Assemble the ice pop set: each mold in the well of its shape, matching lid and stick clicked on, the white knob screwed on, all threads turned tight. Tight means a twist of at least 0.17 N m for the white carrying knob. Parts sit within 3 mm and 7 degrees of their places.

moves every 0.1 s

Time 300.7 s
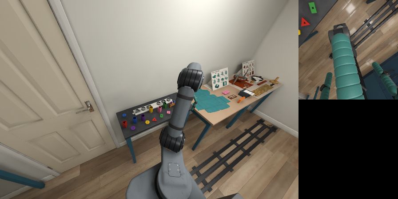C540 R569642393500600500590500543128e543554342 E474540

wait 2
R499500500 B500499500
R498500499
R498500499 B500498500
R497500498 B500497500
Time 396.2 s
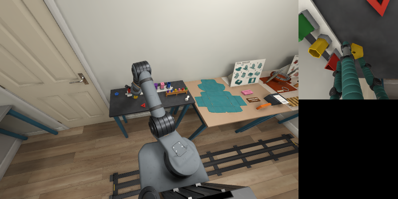C552 R464698418480590540541544421050e490582359 E491552

R500497510500498500500
R501496512501498500500
R502496513
R501496510500498501500e522508505
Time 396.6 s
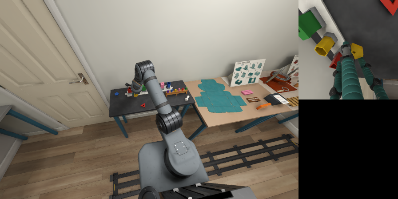C552 R465697423480589540543545422050e494583362 E491552

R499494513499496501500
R499491518499493501500
R497490521499493501500
R496488528500493501500
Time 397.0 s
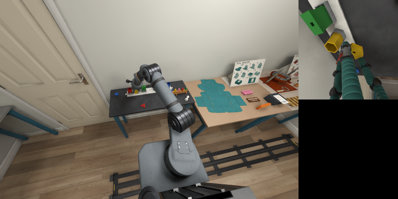C552 R464694431477590538549544425050e503589364 E491552

R497487535500492501500
R500488537500492501500
R500491533501493501500
R499497524501495500500
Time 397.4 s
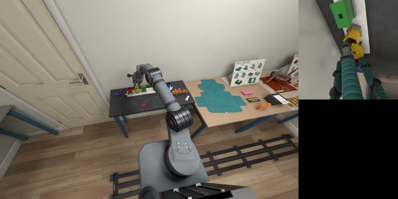C552 R464689446472590534557544430050e506599370 E491552

R499503514501496500500
R499505507
hold
hold
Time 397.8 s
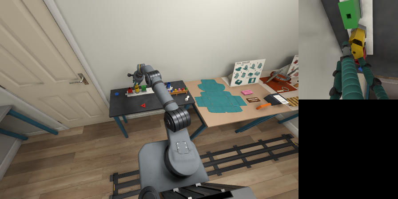C552 R464690449471590534559545432050e506605372 E491552

R500500500
hold
hold
R501505500
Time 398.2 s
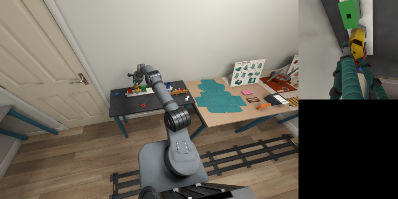C552 R464690449471590534559545432050e506605372 E491552

R501510499501500500500
R501511500
R500508500
R500507500
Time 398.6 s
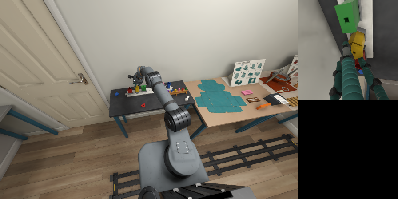C552 R464695449471589534559545433050e506607372 E491552

R500507500
R500507500
R500509499
R500513499
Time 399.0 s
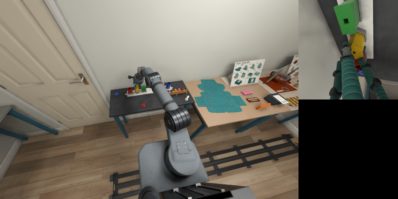C552 R464696450471589535558546433050e506609373 E491552

R500516499
R500520498499500499500
R501523498
R501524498
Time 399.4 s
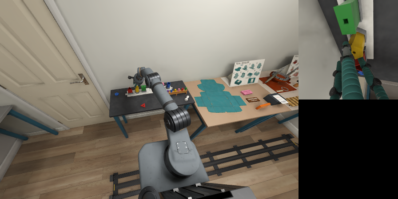C552 R464696450470589536558546433050e505610374 E491552

hold
hold
hold
R500512498
R500503498499500499510
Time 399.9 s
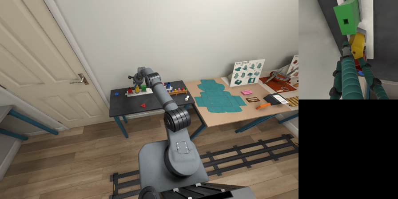C552 R464696450470589535558546433050e506609374 E491552

R500501498
hold
hold
hold
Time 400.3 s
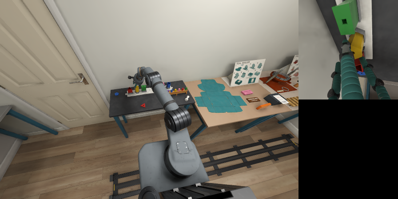C552 R465696448471589535559545433060e506608372 E491552

hold
R500491500
R501481499500500500512
R504472491500503500500
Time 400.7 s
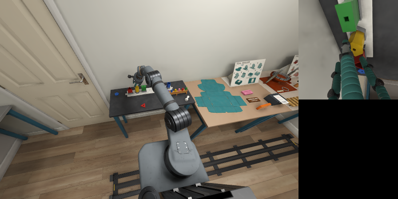C552 R465692448471589535559545433060e507604372 E491552

R508470481500507500500e509458486
R513479467501511500500e512455477
R518492457501513500500e510458473
R517499457501512501500
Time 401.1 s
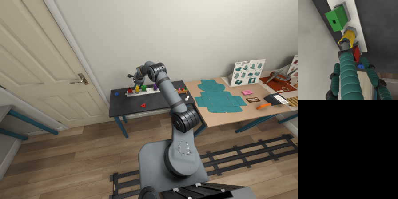C552 R470683436476588541548547426073e511586363 E491552

R513501464500510501500
R511502468499509500500e504484481
R512502467500510500500e511497475
R516501464500511500500
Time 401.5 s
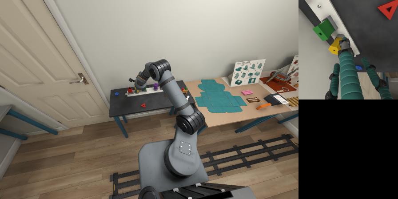C552 R476683421481587545536549420072e515578352 E491552

R515500461500511501500
R514506459501512501500
R515513457501513500500
R513527465500511500500e505527469
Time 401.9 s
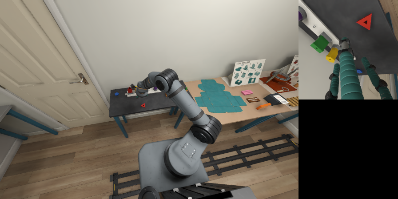C552 R482685403489586550521551416072e521581337 E491552

R507541479500508501500e501543480
R503545490500505500500e499544488
R501537496500503500500e500538492
R501528498500502500500e501531494
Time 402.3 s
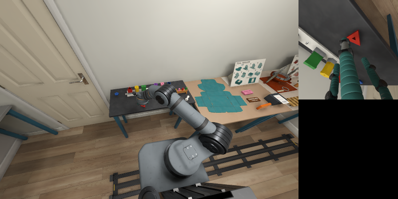C552 R485701397494586551513551415072e521598330 E491552

R500521498500502501500
R500512499
hold
R500500501e503504497
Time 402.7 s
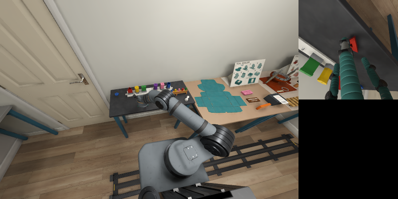C552 R485709397494586551511551415072e521606329 E491552

Re503503497
hold
R499500500
R499504502
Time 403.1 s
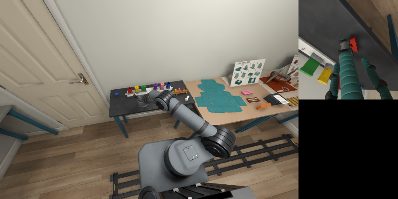C552 R485708397494586551511551415072e521606329 E491552

R499508505
R499510507
R499511508e500515504
R499510507e501515502
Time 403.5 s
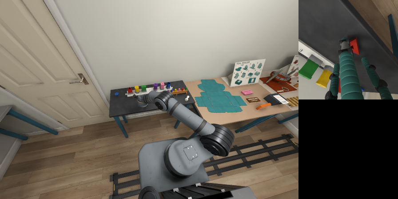C552 R484712400494586551511551415072e521610331 E491552

R500508505500500500474e501512501
R499505503
R500504501
hold
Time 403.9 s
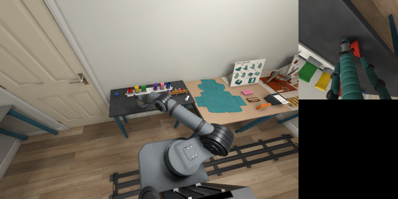C552 R484715401494586551511551415062e521614332 E491552

R500501500
hold
hold
hold
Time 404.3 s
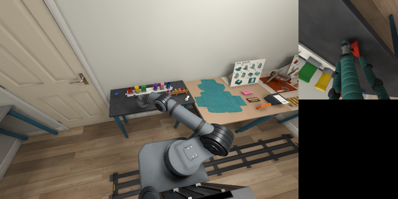C552 R484715401494586551511551415057e521614332 E491552

hold
hold
R500492500500499500500
R498482502500498500500
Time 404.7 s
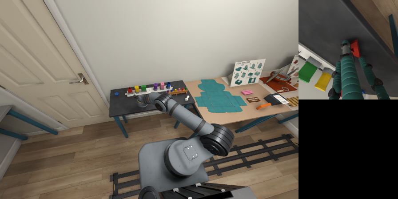C552 R484714401494586551512551415056e521613331 E491552

R492474508500496500500
R483471516500493500500
R474475526500490500500
R467480534500487500500
